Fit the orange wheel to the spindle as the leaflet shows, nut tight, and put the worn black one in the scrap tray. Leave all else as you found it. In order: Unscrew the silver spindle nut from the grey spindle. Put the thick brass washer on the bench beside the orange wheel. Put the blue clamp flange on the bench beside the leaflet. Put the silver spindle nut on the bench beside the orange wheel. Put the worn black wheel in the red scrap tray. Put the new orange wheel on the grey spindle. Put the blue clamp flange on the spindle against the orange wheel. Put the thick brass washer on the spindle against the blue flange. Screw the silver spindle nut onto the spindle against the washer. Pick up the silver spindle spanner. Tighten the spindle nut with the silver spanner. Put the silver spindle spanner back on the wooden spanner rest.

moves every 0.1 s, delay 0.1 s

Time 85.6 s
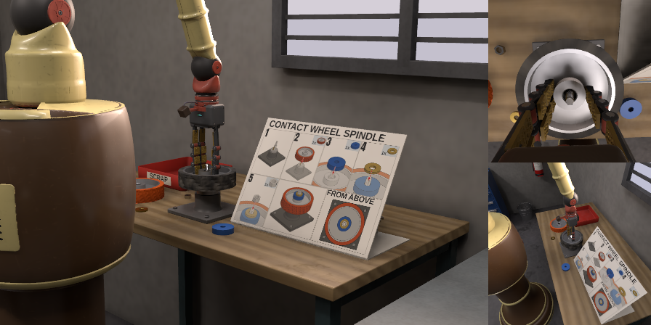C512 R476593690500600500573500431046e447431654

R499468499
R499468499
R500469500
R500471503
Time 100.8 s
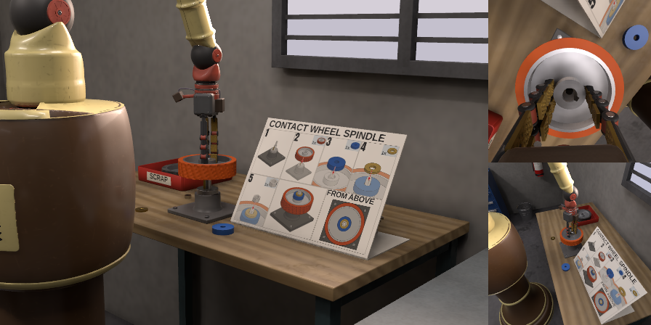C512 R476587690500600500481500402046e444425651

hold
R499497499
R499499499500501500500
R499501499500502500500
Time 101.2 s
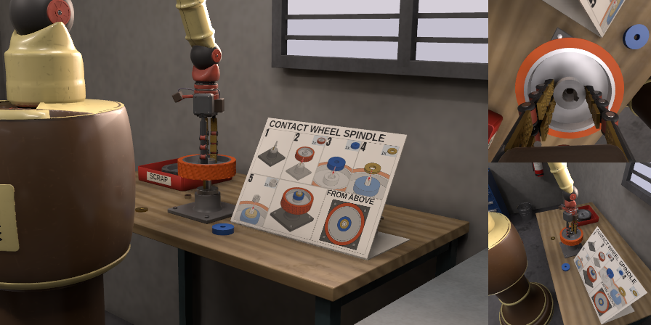C512 R475587690500600500481500402046e444425651

R500502499
R500502499
R499501499
R499501499
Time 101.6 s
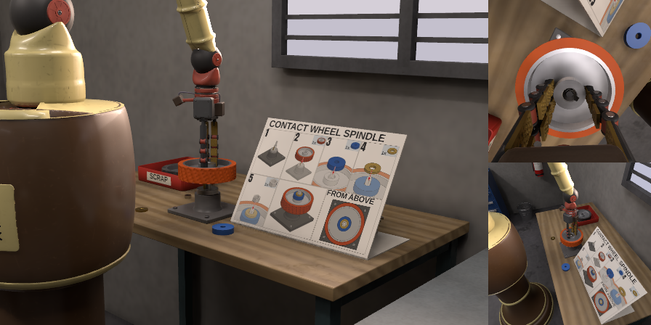C512 R476590689500600500479500402046e445427652

R499501500
R499502500
R499502499
R499502499
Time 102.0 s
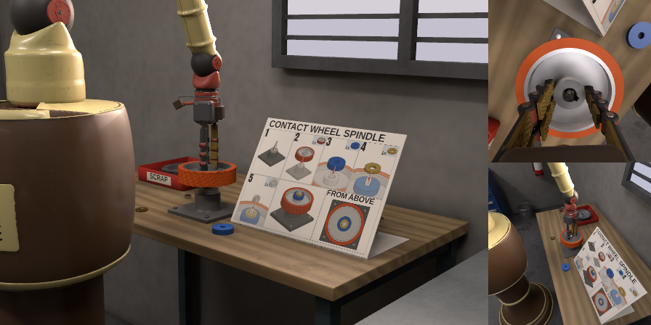C512 R476592690500600500479500402046e446429653

R499501499
R499501499
R499501499
R499502499
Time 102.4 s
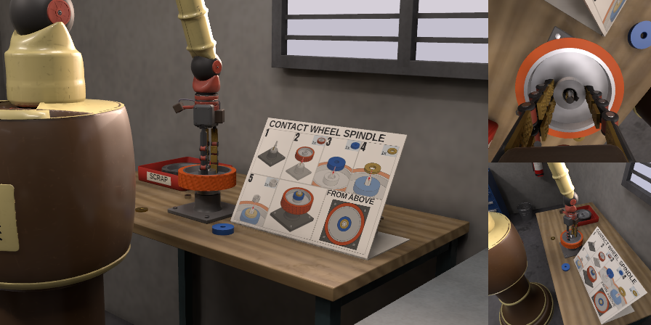C512 R476595690500600500479500402046e446431654

R499502499
R499502499
R499501500
R499500500
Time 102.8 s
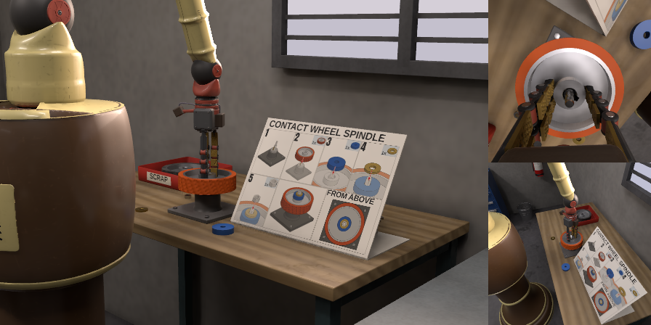C512 R476597689500600500479500402046e447433655

R499499499
hold
hold
R499496500500500500500
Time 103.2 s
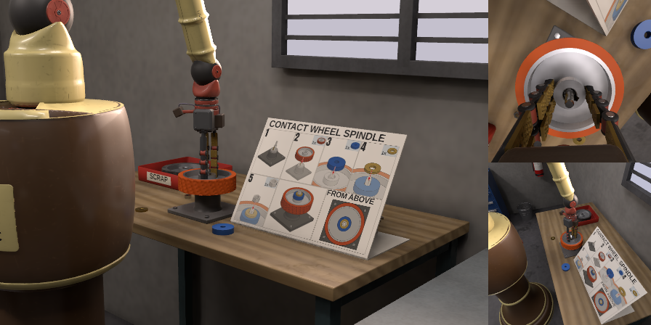C512 R476597689500600501479501402046e448433655

hold
hold
hold
R499496499
hold
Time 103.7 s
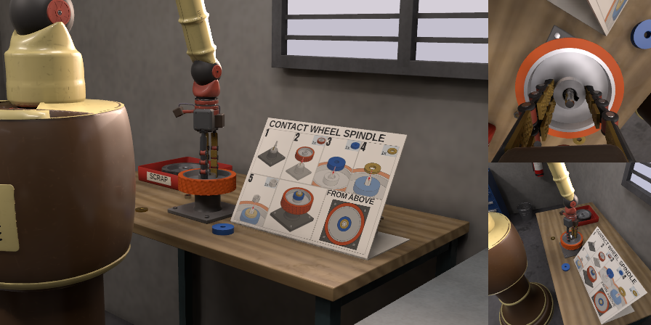C512 R476597690500600500479500402046e447433655

hold
hold
R499498499500500500520
hold
hold
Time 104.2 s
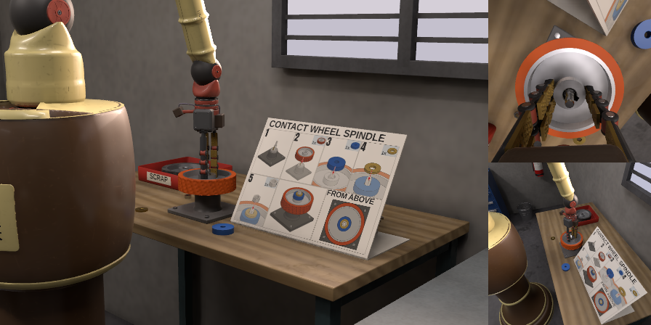C512 R476597690500600501479501402046e447433655

hold
hold
hold
hold
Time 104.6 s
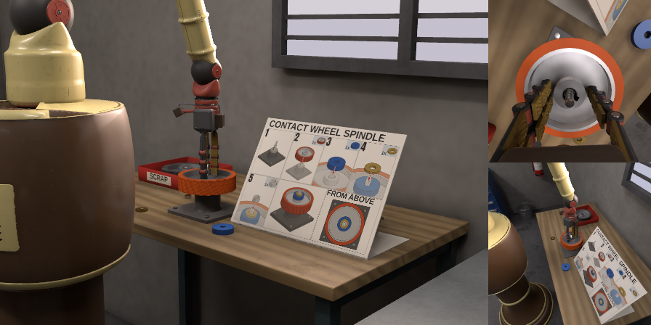C512 R476597690500600501479501402060e447433655

hold
hold
hold
R499489499
R499479499500500500504
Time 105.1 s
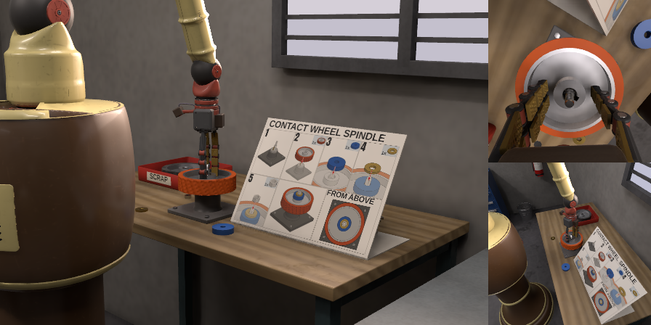C512 R476597689500600500479500402066e448433655

R500470500
R499468497500499500500
R502467490500492500500
R505471479499486500500
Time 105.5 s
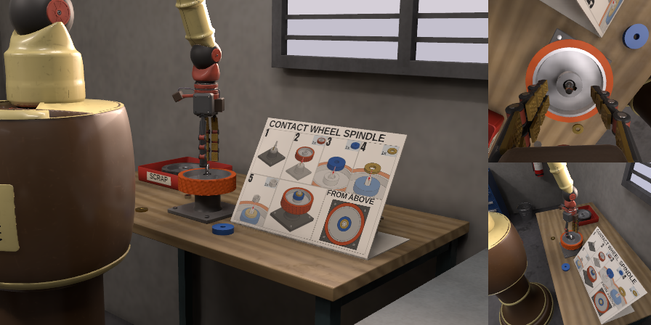C512 R476585689500600501481501402067e444425651

R509482465499483500500
R512494453500482500500
R513500448500482500500
R514501448499481500500
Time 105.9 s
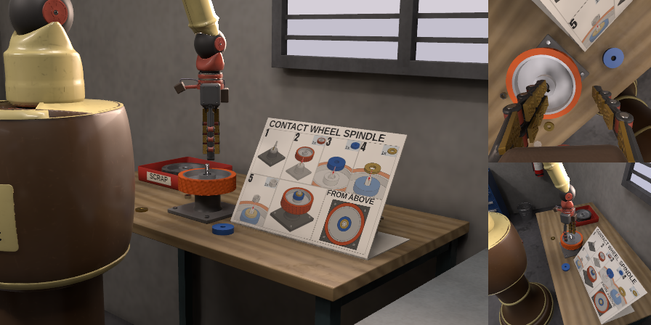C512 R480579673500600501507501400070e444418640

R513508450499479500500
R512516453499478500500
R509529460499477500500
R507538470499476499500
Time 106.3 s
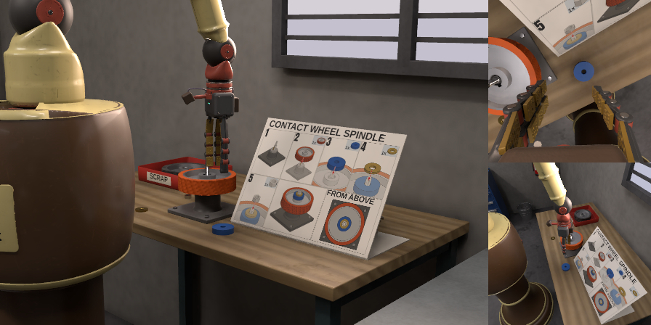C512 R486584652499600501537501407070e451418630

R504546481499478499500
R502547491500480499500
R499543497500484499500
R498535499500487499500
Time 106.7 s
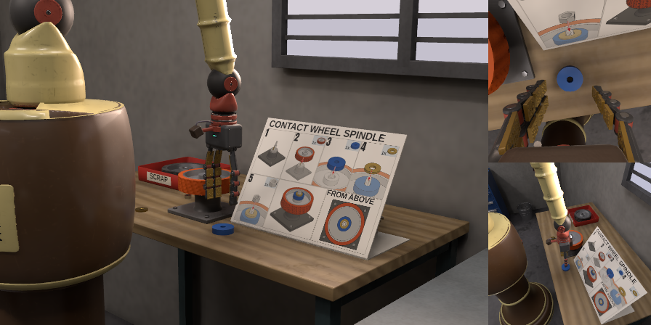C512 R488604645499600501564501423070e463432631

R498525500500491499500
R498516499500494499500
R499507500
hold
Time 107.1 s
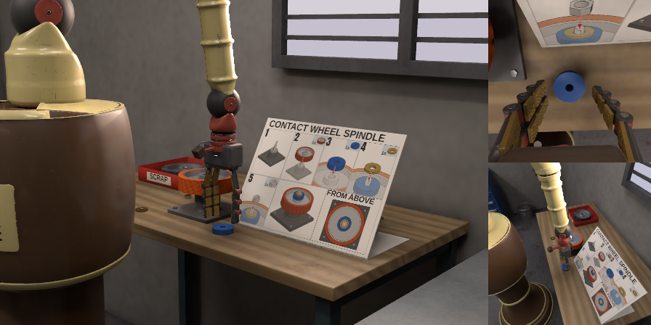C512 R488614645500600500573500431070e468443634

R499498500
hold
R499499499
R500504500
R500509500
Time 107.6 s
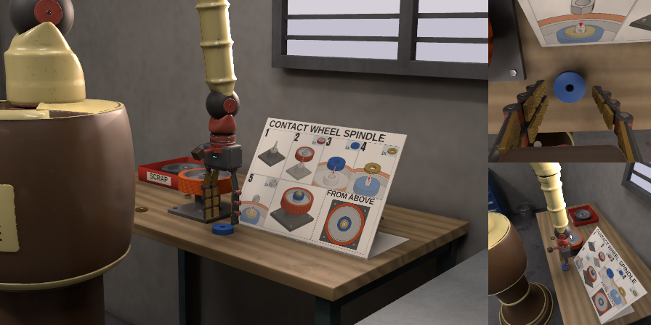C512 R488614645500600500573500431070e468443634

R499510500
R499508500
R499506500
R498506499
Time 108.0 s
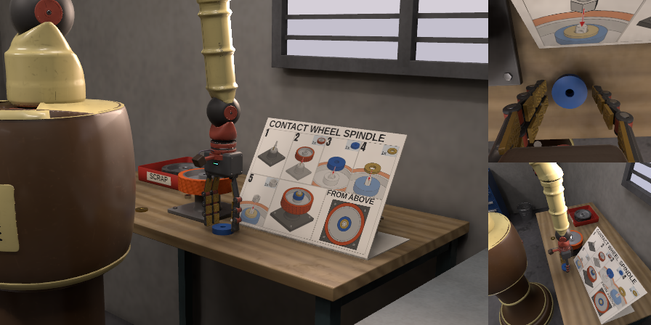C512 R489619646500600500573500431070e470447635

hold
hold
hold
R499498499500500500477
hold
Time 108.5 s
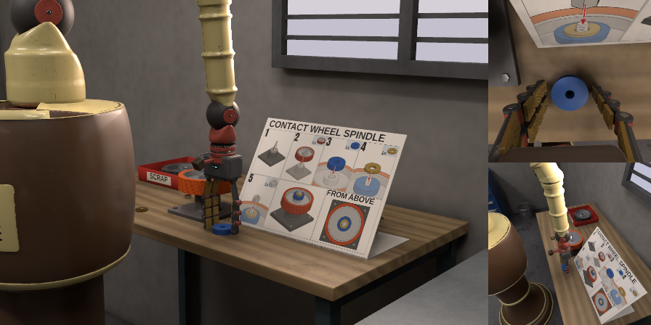C512 R488621646500600500573500431070e470449635

hold
R499499500
hold
hold
hold
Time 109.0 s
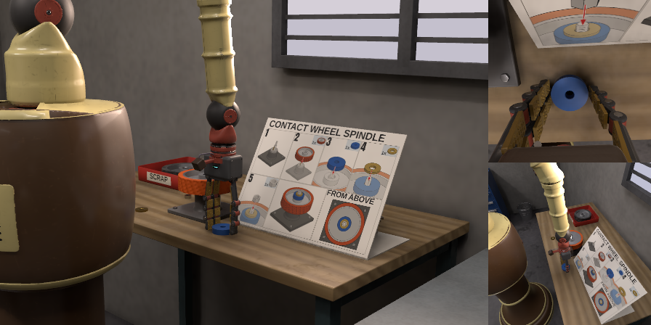C512 R488621646500600500573500431056e470449635

hold
hold
hold
R499498499500500500490
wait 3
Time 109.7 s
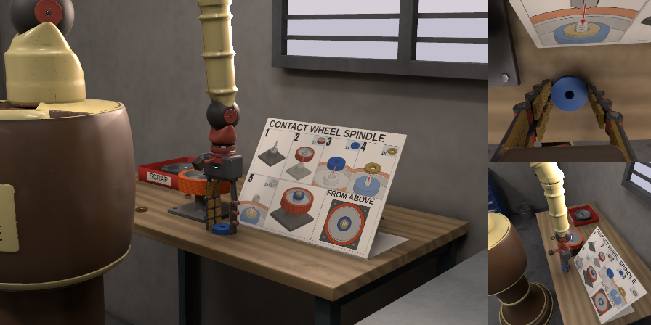C512 R488621646500600500573500431054e471449635

hold
hold
hold
R499487500
R499473500
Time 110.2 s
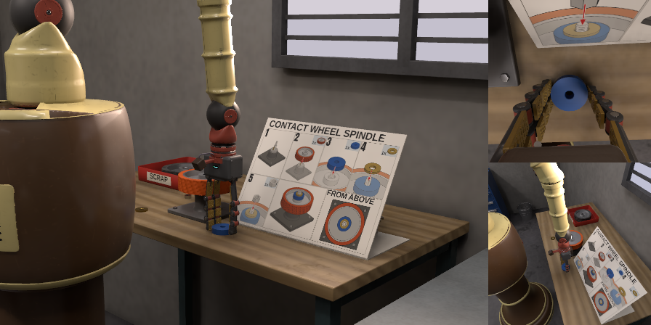C512 R488620645500600500573500431054e471449635

R500459500
R498450499
R499445500500500500500
R499445503
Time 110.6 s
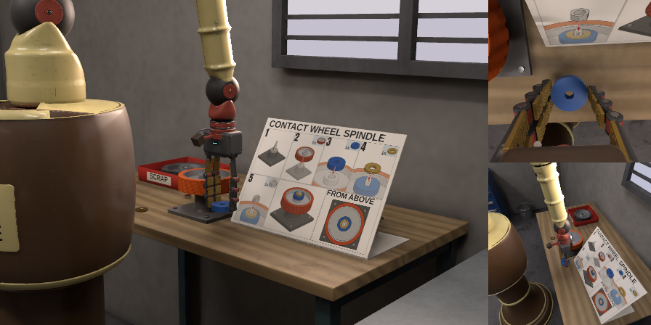C512 R488603645500600500573500431054e464436632

R497448511
R494453521
R490464534
R487476545
